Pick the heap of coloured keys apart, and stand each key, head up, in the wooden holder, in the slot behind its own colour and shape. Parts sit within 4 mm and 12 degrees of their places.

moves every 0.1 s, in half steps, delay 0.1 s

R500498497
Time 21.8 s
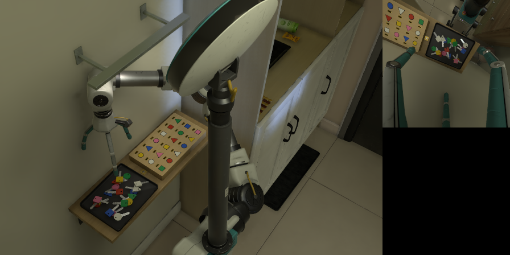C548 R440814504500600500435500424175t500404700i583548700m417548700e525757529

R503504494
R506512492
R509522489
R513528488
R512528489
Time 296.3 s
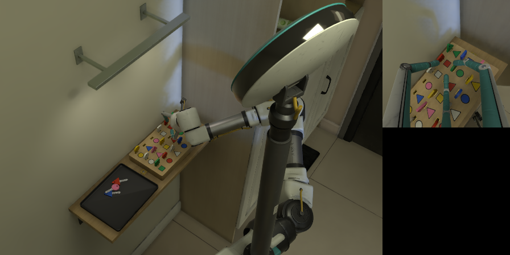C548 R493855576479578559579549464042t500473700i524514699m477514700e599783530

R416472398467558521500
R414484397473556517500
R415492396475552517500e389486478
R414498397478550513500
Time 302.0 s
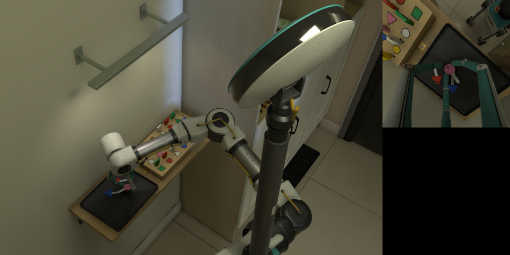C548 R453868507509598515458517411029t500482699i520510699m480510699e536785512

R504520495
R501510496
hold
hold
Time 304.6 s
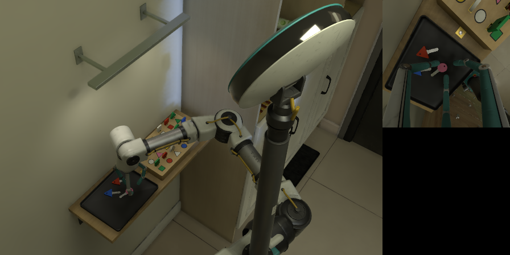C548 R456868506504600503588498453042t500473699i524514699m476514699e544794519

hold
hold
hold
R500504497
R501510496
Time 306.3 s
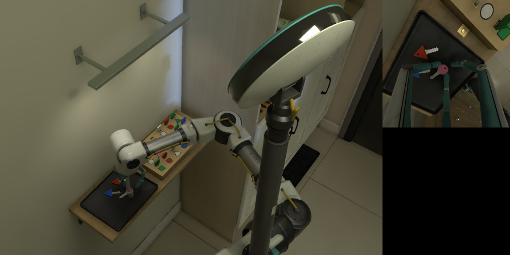C548 R456873505504600502588498453031t500478699i518510699m480512699e544795519

R500484497
R500476497
R500468497
R500466497
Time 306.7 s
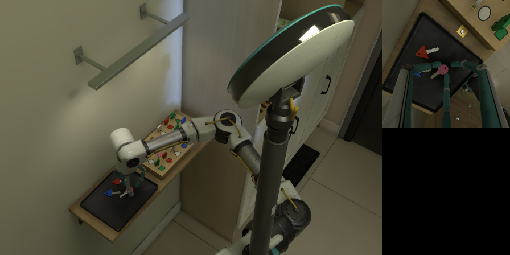C548 R456870505504600503588498453031t500478699i518510699m480513700e544794519

R500468497
R500476497
R500484497
hold
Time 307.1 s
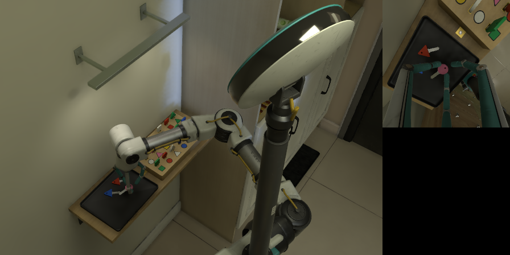C548 R456866505504600503588498453031t500478699i518510699m480513700e544792519

hold
hold
hold
R508492499500514500500
R519484501502534501500e520484507
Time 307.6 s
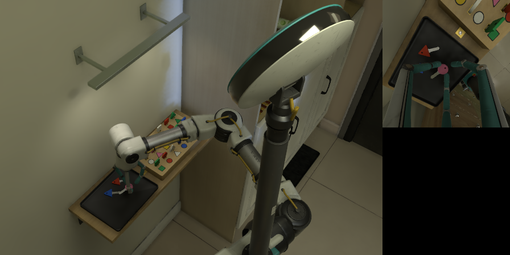C548 R456865505504600503588498453031t500478699i518510699m480513700e544792519

R536470504502570504500e535472513
R551460508502600504500e553464519
R566454508504622505500e566460521
R575452510502632504500e578460522
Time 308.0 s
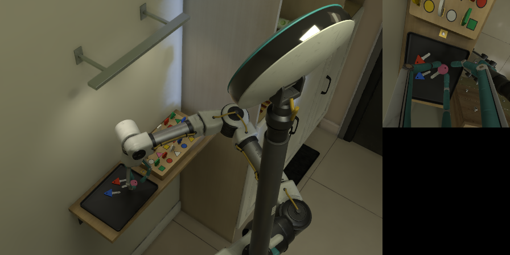C548 R462861507503600502561500421031t500478699i518510699m480513700e549788521

R581454512502636504500e585456520
R583458511502638504500e589460518
R581470515502638504500e585460513
R574482517500636503500e579470511
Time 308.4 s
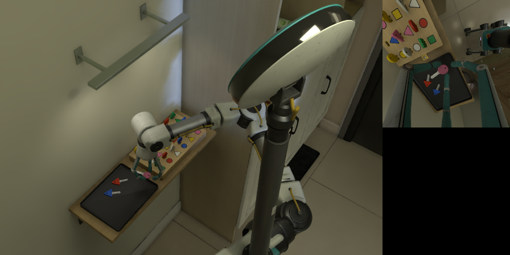C548 R475853509501600502487502401031t500478699i518510699m480513700e563780524

R560500519499634504500e566480508
R545522523500626503500e551492508
R522556528499590502500e526518512
R500578530e502538514
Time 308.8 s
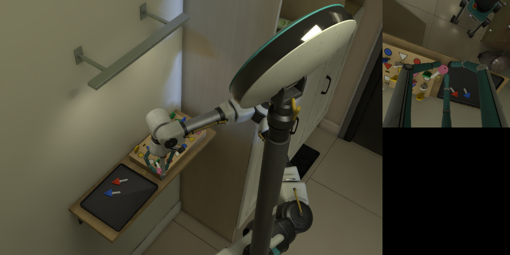C548 R485854513500600502422501437031t500478699i518510699m480513700e575776526

R492572521e492536511
R493548510e492524507
R497520500e498510503
R501508496504500501500e500508503
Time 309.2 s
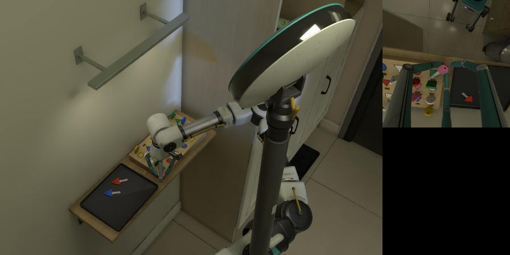C548 R485866517500600501415501448031t500478699i518510699m480513700e575781527

R500506493514500501500e498498499
R500506490527500500500
R501504486539500501500
R499504484549500501500
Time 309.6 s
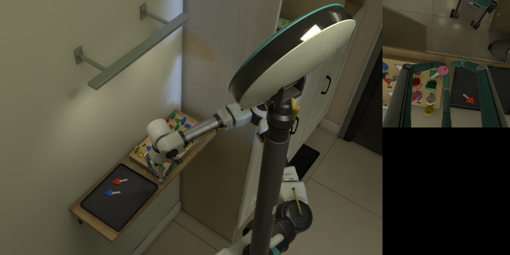C548 R485867517500599514415507448031t500478699i518510699m481513700e573779526

R499506484553500502500
R499506484553500502500
R499506487548500503500
R499506487540500502500
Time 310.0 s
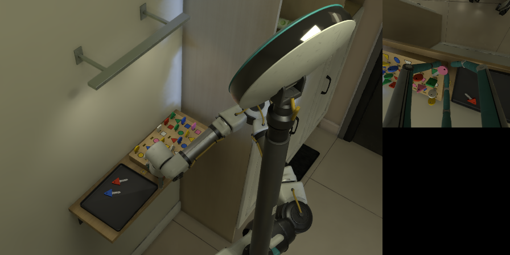C548 R485868517499592539415520452031t500478699i518510699m481513700e567775523

R499504492528500503500
R499500494514498501500m501497499
R500498497
hold
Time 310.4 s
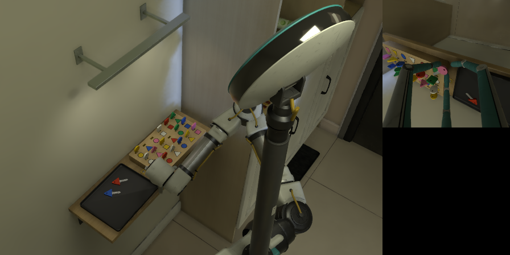C548 R484868517498585553415526455031t500478699i518510699m480513700e560774520

hold
hold
R500494497
R501484498500502500500
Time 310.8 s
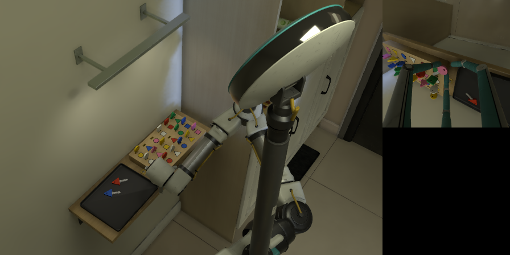C548 R485868517498585553415526455031t500478699i518510699m480513699e560774520

R504452505e519472494
R505420514501508508500e539458494
R504408528503530537500
R502416541503554567500
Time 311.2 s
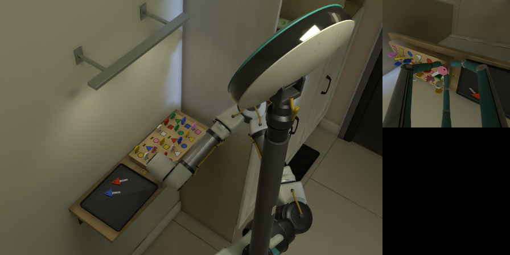C548 R485860518497585553413524458031t500478699i518510699m480513699e563770520

R499434559498572590500
R492448571493578601500
R488460581485578605500
R485468588478574608500e610580539
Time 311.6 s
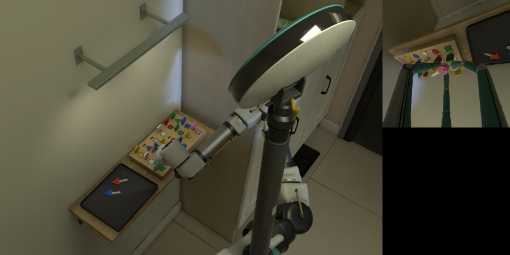C548 R483848529477579557403475496031t500478699i518510699m480512699e579771524

R483476597472570609500
R481484600465566608500
R481494600458562611500e602618520
R481504600451556611500e601624512
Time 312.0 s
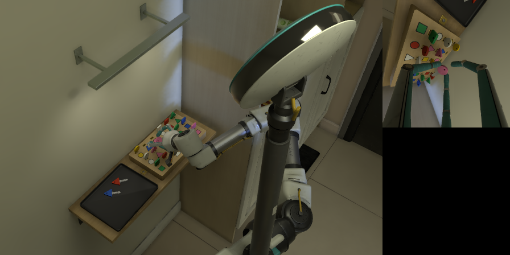C548 R478844546455568558443428540031t500478699i518510699m480512699e596786530

R484512593447550610500e595624503
R485520585441544608500e584628494
R487526572435538606500e577626487
R491532556434530600500e567622480
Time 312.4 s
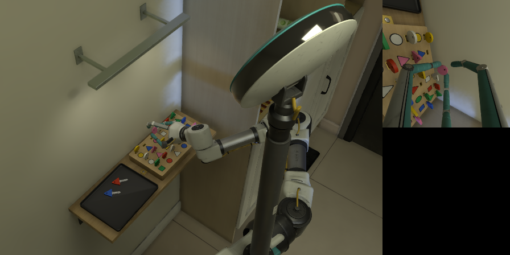C548 R474845562434550556508431572031t500478699i518510699m480512699e611806532

R497536535449520577500e550600479
R499536519467512548500
R498526506485504524500
R497514500495502511500
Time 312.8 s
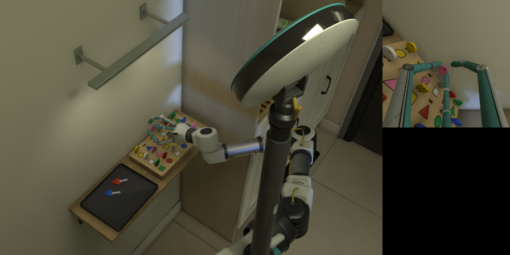C548 R473851568422536552540464584031t500478699i518510699m480512699e619823529

hold
R498500496
hold
hold
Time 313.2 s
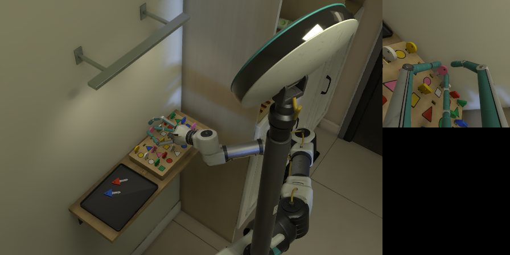C548 R472852568422534552542466584031t500478699i518510699m480512699e619826528

hold
R500498497504498501500i499499500m504497499
R499502494506498502500
R500510497506498502500
R500518497t500503499
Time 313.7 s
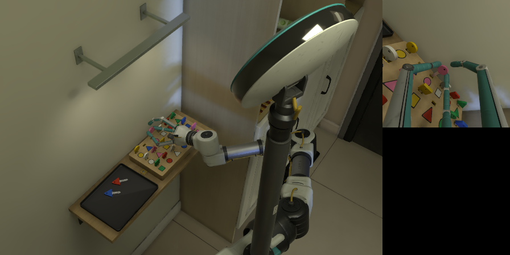C548 R472853568421532552541465584030t500478700i517510699m481512699e620826528

R500518497i499500500
R500512497501500498500
R500508497496498492500m503496499
R497508498491498486500
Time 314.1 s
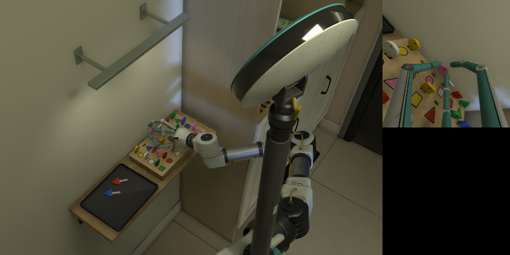C548 R472856568421532552541464584029t500478699i516510698m481513699e620829528

R496506499484496478500
R494508501480496473500e479436515
R496506502480496473500e478434513
R497506500485496477500
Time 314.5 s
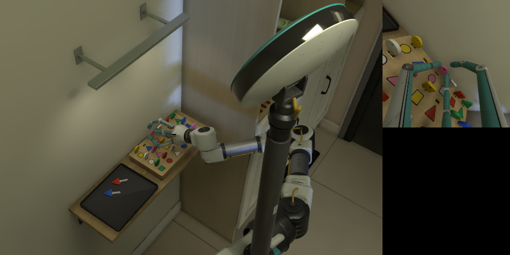C548 R472858569424546547535467588029t500478699i516510698m481513699e617822529

R497502498489498485500
hold
hold
hold
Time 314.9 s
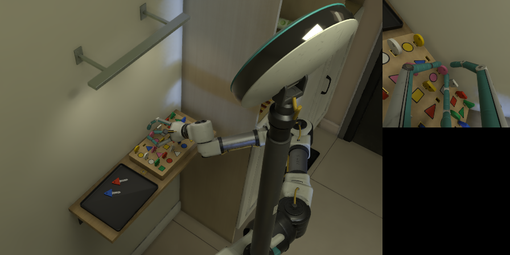C548 R471860569428555543531470590029t500478699i516510698m481513699e614815531

hold
Rt500502500m502497499
Rt500501500m501499500
R502496497t500499500m499500500
Rt500499500i501501500m499501500
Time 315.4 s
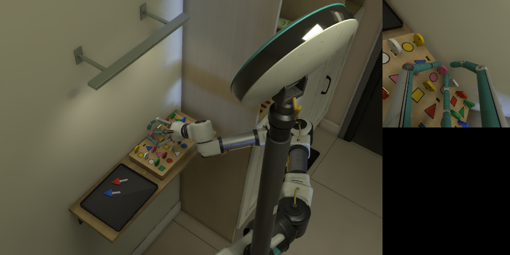C548 R471860569428555543531470590030t500478700i516510698m481513699e614815531

Rt500498500i502501500m498501500
R500496497t500497500i503502500m498501500
Rt500496500i505503500m496502500
Rt500497500i506503501m497501500
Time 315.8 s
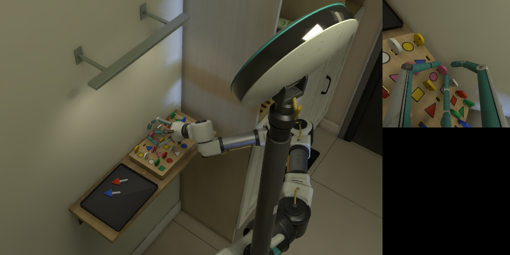C548 R472860568428555543531470590034t500475700i518511698m478514700e614815531

Rt500498500m498500500
hold
R500496497i501501500m500499500
R500492497
R502484497i501500500
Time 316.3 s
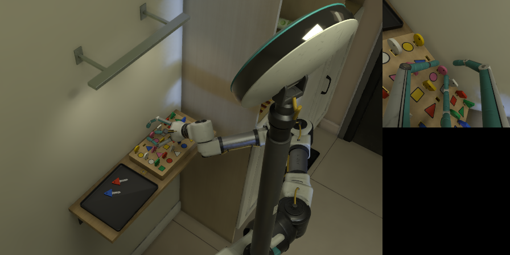C548 R472859569428555543531470590043t500472700i524514699m475514700e614815531

R505466494
R502450487502498497500
R484438461508488479500e475440507
R465438432512474459500e438404509
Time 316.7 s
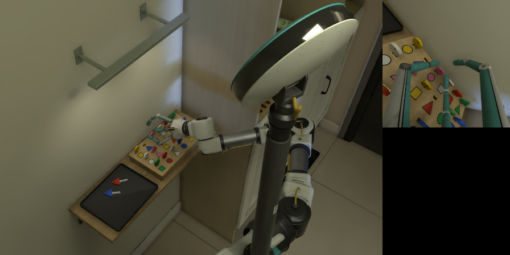C548 R472854568429555543530469590043t500472700i524514699m476514700e615813531

R445452405516464445500
R438470392514460441500
R434492387511458444500
R433504389508460449500
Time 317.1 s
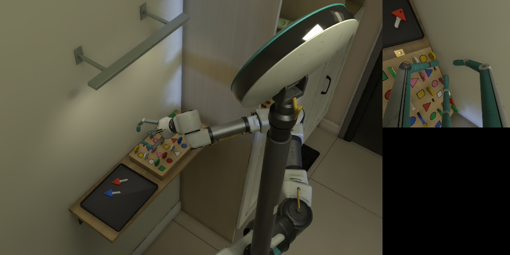C548 R463848550441574533496456590043t500472700i524514699m476514700e596794532

R432512390507460453500e374442482
R430514389505460456500e375446475
R430520392502460460500e374460469
R430522392501460461500e371470463
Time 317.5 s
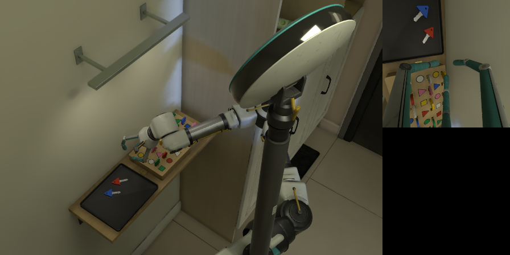C548 R453852534454585525468458585043t500472700i524514699m476514700e580786530

R430528392500458463500e374488459
R429532394498454462500e369498451
R430538396496450462500e367510445
R429540401492444460500
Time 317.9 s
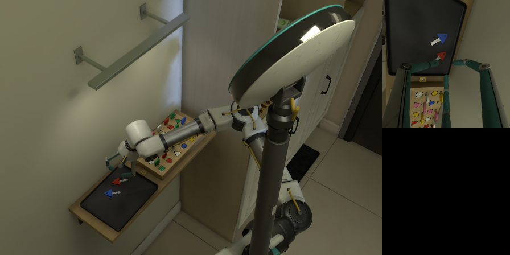C548 R442857515469594515439469573043t500472700i524514699m476514700e557782523

R435544410488434456500
R442546423484428454500
R462540447485444467500
R481530469491468481500
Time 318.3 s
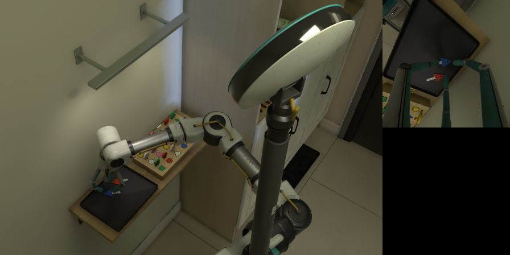C548 R433865500492600501411492546043t500472700i524514699m476514700e533788510

R495516489
hold
hold
R501500498
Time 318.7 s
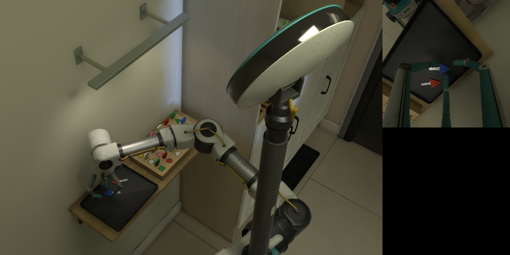C548 R432869498497600497407498537043t500472700i524514699m476514700e526792505

hold
hold
hold
R500506497
R500512497
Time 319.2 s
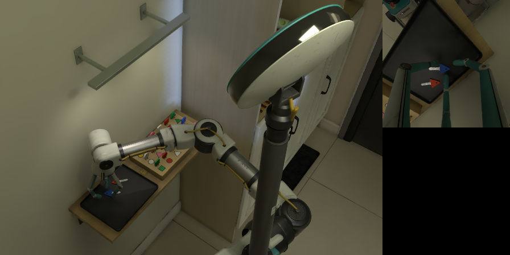C548 R432869498497600497407498538043t500472700i524514699m476514700e527792505

R500518497
R501518498
R501514498
R501508498t500503500i498499500m503498500
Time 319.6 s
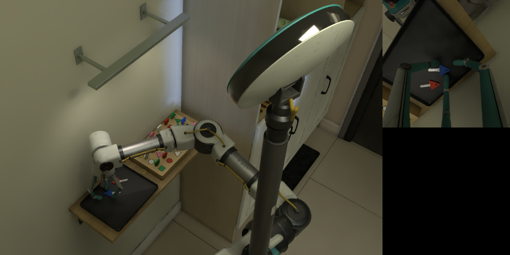C548 R432872498497600497407498538043t500472700i524514699m476514700e526793506

Rt500509500i493496500m508496500
R502502497t500502500i498499500m502499500
Rt500501499i498499499m502499499
R500502497m501498499
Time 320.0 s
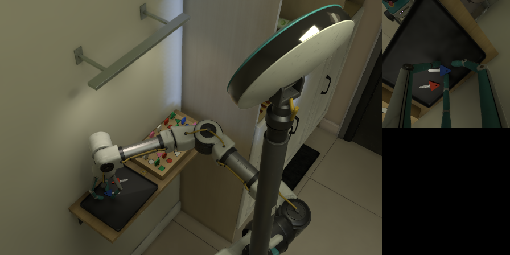C548 R432873498497600498407498538034t500477700i520511699m479513700e527794506

R500500497t500503500i497499500m503497500
hold
R501496496
R501492496
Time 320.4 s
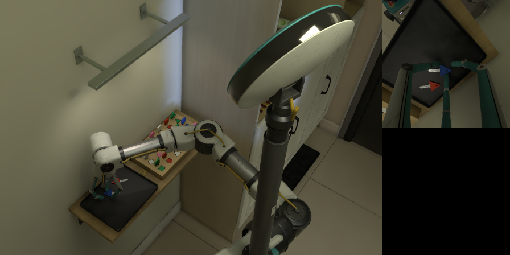C548 R432873498497600498407498538033t500477700i518511699m480513700e527794506

R500484497m503497499
R500476497e499486494
R500468497
R500466497
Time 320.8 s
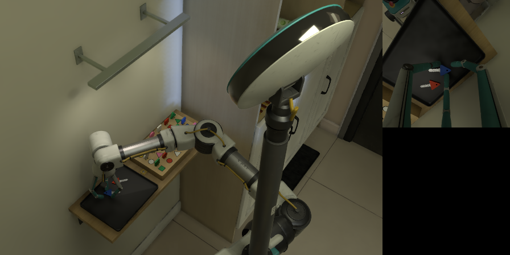C548 R432871498497600497407498538032t500477700i518511699m480513700e527793506

R500470497
R500478497
R500486497
R501490496
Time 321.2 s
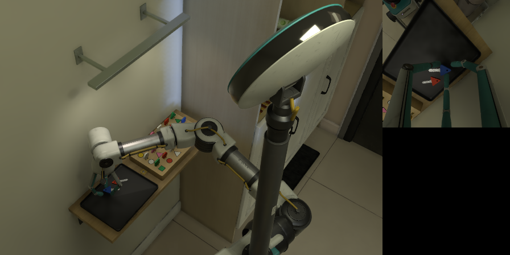C548 R432866498497600498407498538032t500477700i518511699m480513700e527790505

hold
hold
hold
R515492503500488500500
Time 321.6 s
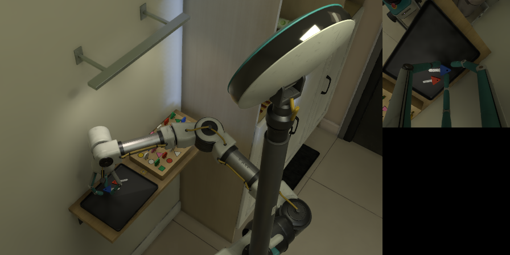C548 R432865498497600498407498538032t500477700i518511699m480513700e527790505

R533486509500472500500
R566478521500456500500
R594476531501444498500e582486560
R613478538501442498500e602484567
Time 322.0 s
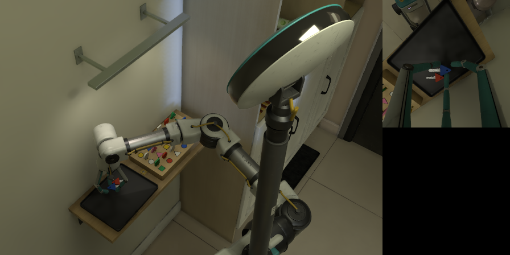C548 R439863501497600497402498521032t500477700i518511699m480513700e532789509

R621482541501442498500e610488566
R622484543501446498500e614494561
R624488541501446498500e613500556
R624494541501446498500
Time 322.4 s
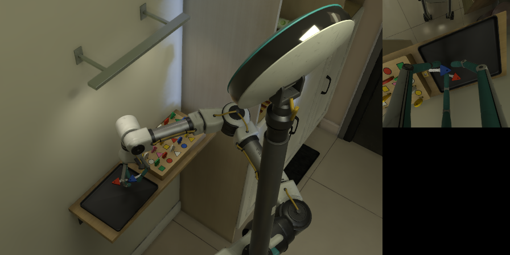C548 R459860508498600497401497488032t500477700i518511699m480513700e550786521

R621500542500442497500
R610512539500432497500
R596522531500428497500e587526527
R563526519500446497500
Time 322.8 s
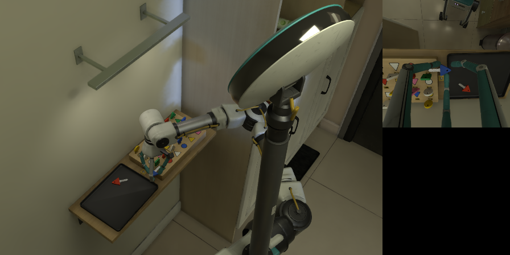C548 R479861516499600497412498453032t500477700i518511699m480513700e569788528

R531522508501470498500
R507514500
R500508497
hold
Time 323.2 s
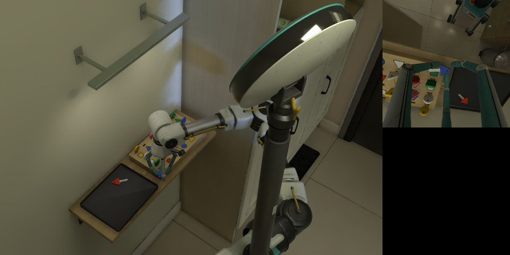C548 R485865518500600497422498438032t500477700i518511699m480513700e577791530

Rm501498500
R500500497t500501500m500499500
R501502496503500500500t500499500m499500500
R500504490518500503500t500498500i501501500m499501500
R501504486534500505500t500498500i502501500m498501500
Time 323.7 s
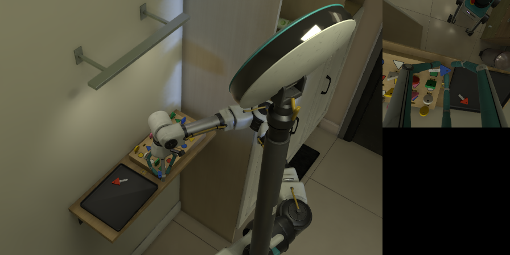C548 R486866518500600498422499438033t500476700i518511699m479513700e576791530

R501506481550500507500t500497500i503502500m498501500
R503508480558500508500i504502500
R503510480562500511500m499500500
R501510481560500509500
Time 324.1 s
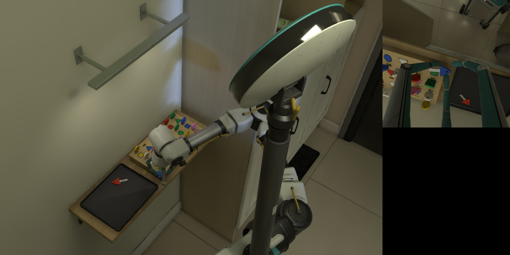C548 R486867517497598522421511439039t500473700i521512699m477514700e574789529

R502510484556500509500m500499500e451488486
R501508486547500507500e451492486
R500504490531500505500e467498491
R500502493e485500497
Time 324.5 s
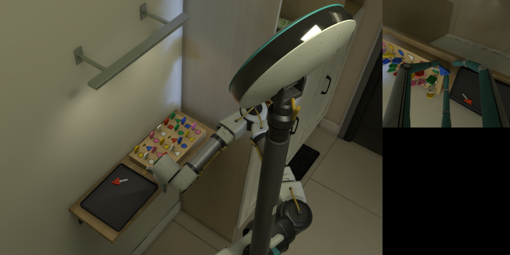C548 R486868517493585552421527445041t500473700i522513699m477514700e566787527

hold
hold
hold
hold
R500498497502502501500t500504500i498499501m503498500
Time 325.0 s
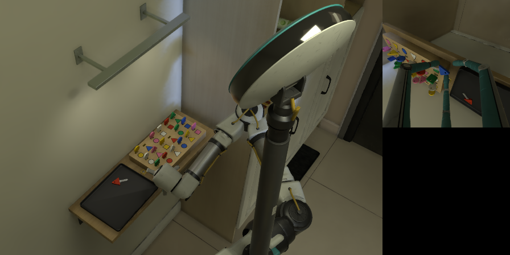C548 R486868517491581558420529447041t500473700i522513699m477514700e564786526

Rt500506500i496498501m505497500
R498500496t500506500i496497500m505497500
Rt500501499i495497499m501499499
Rt500503499i497498499m504497499
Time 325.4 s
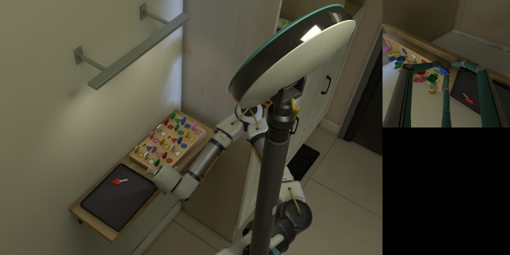C548 R486868517491581558420529448033t500477700i519511700m479513700e564786526

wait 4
R500494497
R500486500500502500500
R497460508500510510500
R491432518499524524500
